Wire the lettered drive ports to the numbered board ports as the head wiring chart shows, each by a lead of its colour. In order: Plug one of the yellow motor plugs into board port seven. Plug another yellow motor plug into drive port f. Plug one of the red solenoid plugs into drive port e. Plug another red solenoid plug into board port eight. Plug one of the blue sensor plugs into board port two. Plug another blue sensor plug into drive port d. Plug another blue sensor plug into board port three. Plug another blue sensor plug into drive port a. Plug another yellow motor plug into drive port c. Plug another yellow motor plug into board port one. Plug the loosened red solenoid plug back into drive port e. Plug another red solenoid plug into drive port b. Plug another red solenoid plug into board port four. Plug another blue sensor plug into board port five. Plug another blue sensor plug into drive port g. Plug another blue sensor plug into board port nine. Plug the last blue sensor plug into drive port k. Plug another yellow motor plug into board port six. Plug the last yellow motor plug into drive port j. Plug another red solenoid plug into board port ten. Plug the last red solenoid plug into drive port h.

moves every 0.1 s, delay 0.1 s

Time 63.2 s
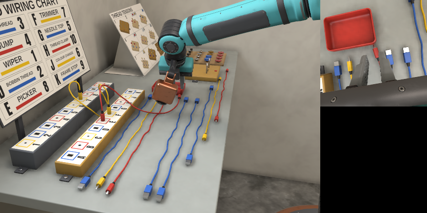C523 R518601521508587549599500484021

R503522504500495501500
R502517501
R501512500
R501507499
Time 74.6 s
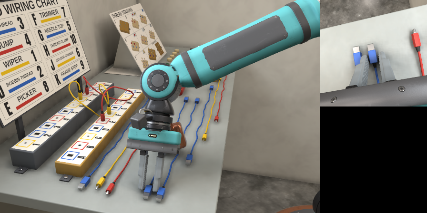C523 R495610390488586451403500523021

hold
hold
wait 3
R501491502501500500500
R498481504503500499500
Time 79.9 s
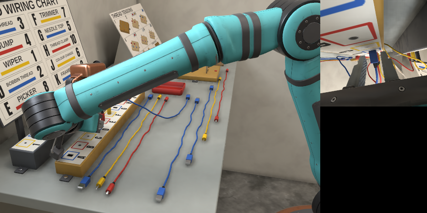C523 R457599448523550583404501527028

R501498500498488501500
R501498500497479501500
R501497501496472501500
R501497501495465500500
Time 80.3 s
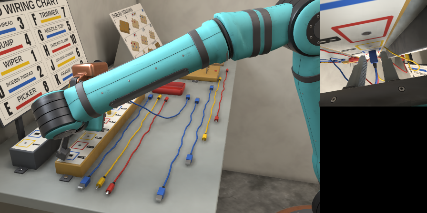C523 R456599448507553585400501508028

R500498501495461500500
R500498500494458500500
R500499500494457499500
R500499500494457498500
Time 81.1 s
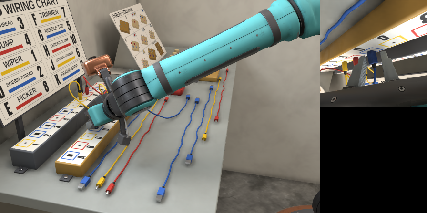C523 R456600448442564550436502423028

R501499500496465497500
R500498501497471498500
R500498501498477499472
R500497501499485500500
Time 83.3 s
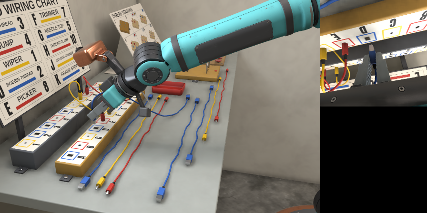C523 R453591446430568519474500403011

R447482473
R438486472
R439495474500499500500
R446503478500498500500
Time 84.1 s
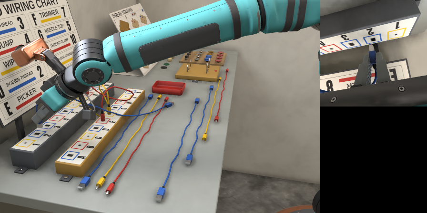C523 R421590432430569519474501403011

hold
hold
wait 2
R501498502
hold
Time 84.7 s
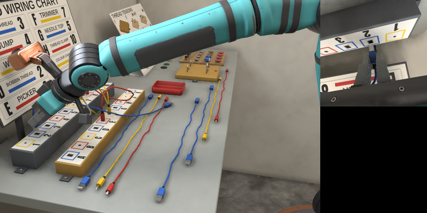C523 R420590432430569519474501403011

R501498502
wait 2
R502501501
R502503500
R502505500
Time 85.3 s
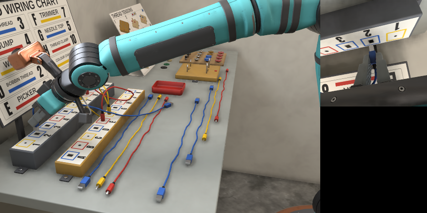C523 R420591433430569519474501403011

R501506500
R501507501
R501508501
R501508501
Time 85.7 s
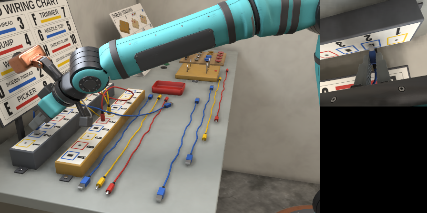C523 R420593433430569519474501403011

R501509501
R501511501500500500500
R501511501
hold
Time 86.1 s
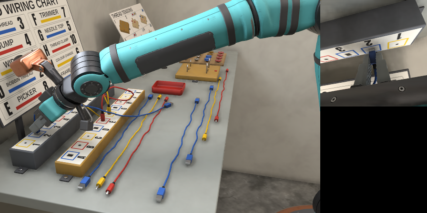C523 R421595432429568519475500403011

hold
R501501501
R501498501
R501497501
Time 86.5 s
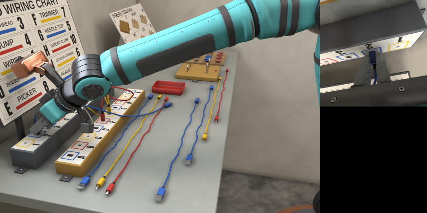C523 R421596432429568519475500403011

hold
hold
R501497502500500500517
hold
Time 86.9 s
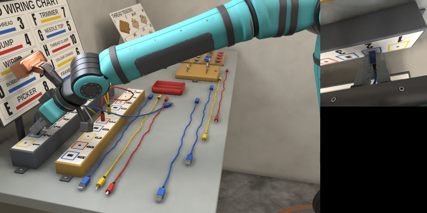C523 R421596432430569519474500403011

hold
R501498500
R502497500
R507490499
R515481498500499500500
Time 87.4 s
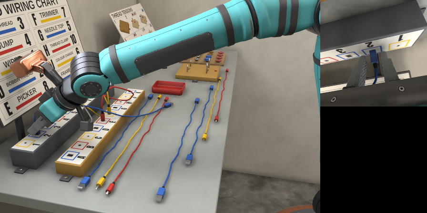C523 R421595433430569519474500403028

R525470500499496497500
R535462504498492492500
R545458512498486485500
R552458519497481480500
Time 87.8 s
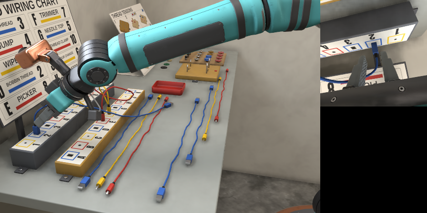C523 R427588433432571516478501402028

R558463527498476475500
R561467534499472471500
R562475540502470469500
R562482544504470468500
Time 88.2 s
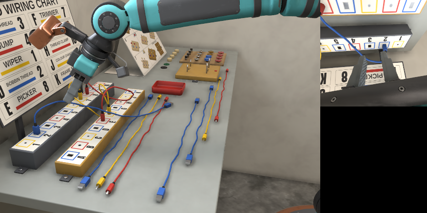C523 R448574442455589498507501400028

R561490548508470468500
R560496551510470469500
R559503554513470470500
R559508556516469472500
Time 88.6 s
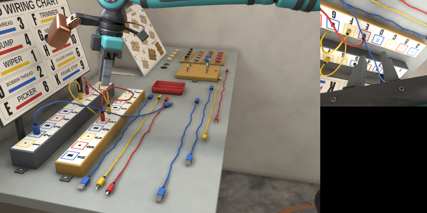C523 R468571457490599496542501409028

R558515557519469474500
R558521559521469476500
R556529558521470479500
R553535556521472482500
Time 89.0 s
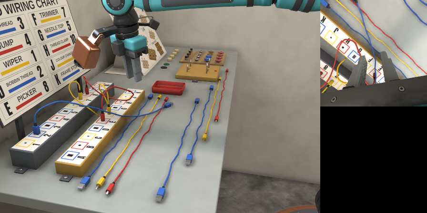C523 R487577476516597518572501430028

R545539550518477486500
R536540543514482490500
R525536532509489494500
R516531523505493497500
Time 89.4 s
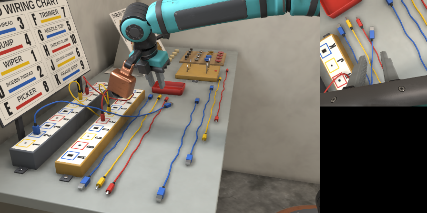C523 R502590492523589540587499451028

R509520514503497499500
R505510507
hold
hold
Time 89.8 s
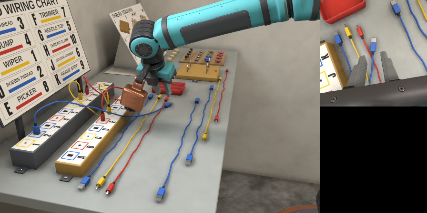C523 R505597497523587544589499455028

hold
hold
hold
R501499499
hold
hold
R501499499
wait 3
R502504504
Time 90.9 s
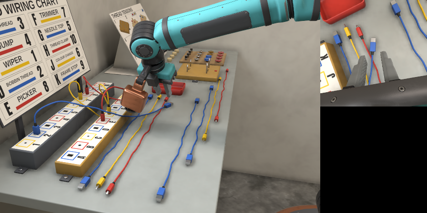C523 R505597496523587544589499455028

R504510509
R506517513
R507520514500499500500
R505521511
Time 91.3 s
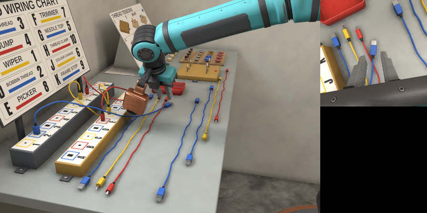C523 R506602500523587544589499455028

R504520508
R502517504
R502513502
hold
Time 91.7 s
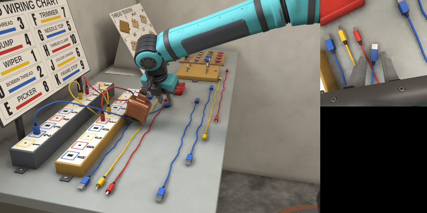C523 R507607502523587545590499456028

R501503500
hold
R501499500500500501472
hold
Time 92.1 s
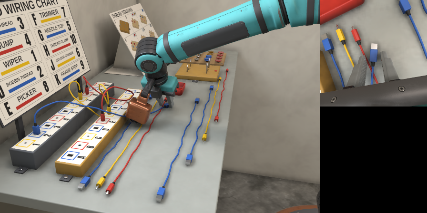C523 R507609502523587545590499456028

hold
hold
hold
hold
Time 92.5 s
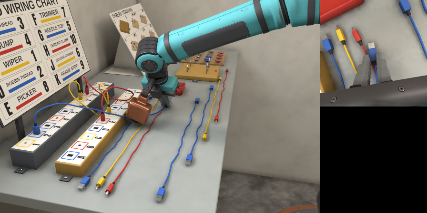C523 R508609502522587545590500456013

R501489499
R500478497499502500500
R497464491496508502500
R494457483493516504500
R489454474489525508500
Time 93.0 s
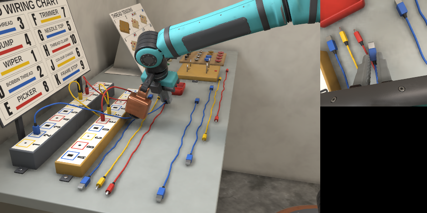C523 R507603501523588543588500453013

R485457467487532510500
R482462463486536513500
R480467461486537515500
R479471462488538517500
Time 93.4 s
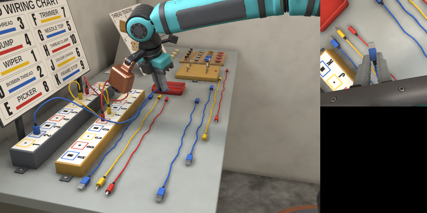C523 R501588490522595520564501423013

R478474463490538519500
R478478464492538520500
R477481464494538521500
R476483466496538521500
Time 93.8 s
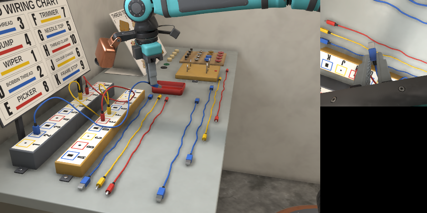C523 R494580478506600503525501403013

R476485467499538521500
R475487469501538521500
R476488469504538522500
R475490471506538521500
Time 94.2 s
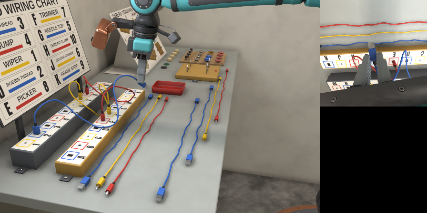C523 R485575467484599505481502402013

R475492473508538520500
R475493475511538519500
R475496476513538518500
R476497477515538516500
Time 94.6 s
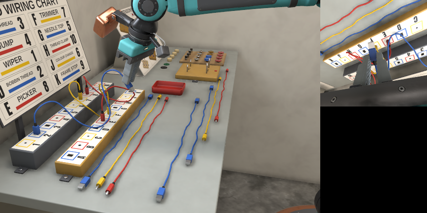C523 R477572459469591526439502421013

R476499479516538514500
R476501481517538512500
R477504483518538510500
R477508485519538507500
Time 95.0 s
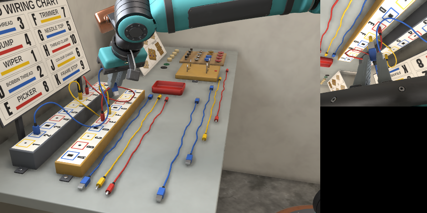C523 R468573452474579555411502455013

R478511488520538505500
R480518491520538502500
R482524493520537500500
R486532496517532499500
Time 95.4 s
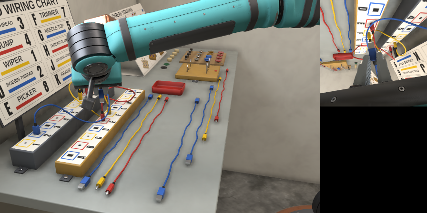C523 R461576448495565576400502492013

R489537498513525498500
R495536500508517498500
R498529502
R501518502502504499500
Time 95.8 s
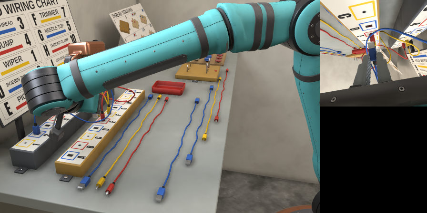C523 R456589447523551583403502525013

hold
hold
hold
hold
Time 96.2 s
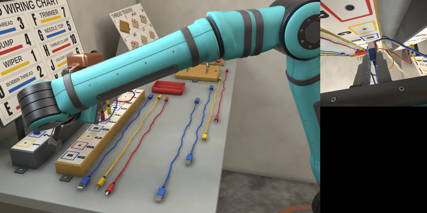C523 R456592447525549583404502527013

hold
hold
hold
R501498501
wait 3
R501501501500500501500
R501503501500500502500
R501505500
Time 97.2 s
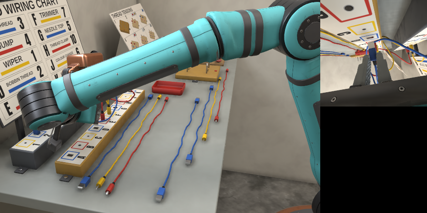C523 R456593447524550583404501527013

R502506500
R501507500
R501508501
R501508501
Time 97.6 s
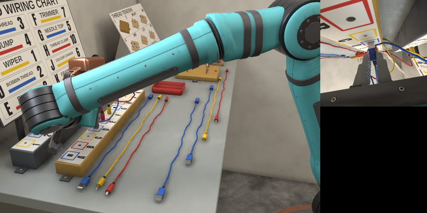C523 R456595447524550583404500527013

R501509501
R501510501
R502510501
hold
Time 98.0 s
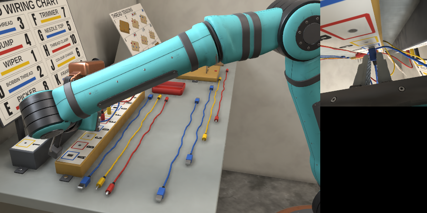C523 R456598447524549584404500527013

hold
R501501501
R501497501
R501496501
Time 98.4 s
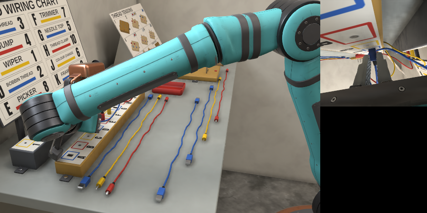C523 R456598447524549584404500527013

hold
R502496501
hold
hold
